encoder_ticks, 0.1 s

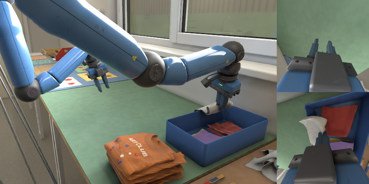R joints 5 47 54 13 -90 -3, 732 -224 891, 20 21 -96, 1 -98 -21, 4. L joints 11 1 124 4 -107 -100, 468 278 877, 31 0 -95, -95 1 -31, 31. Torso joints 638. Base. Camera 38 -713 1209, 52 80 -32, 84 -54 0
2107,2582,2662,2194,1023,2012,4,2176,2057,3456,2090,834,907,31,638,0,0,2048

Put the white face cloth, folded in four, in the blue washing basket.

2122,2587,2646,2196,1031,1995,6,2175,2057,3456,2090,834,907,31,638,0,0,2048
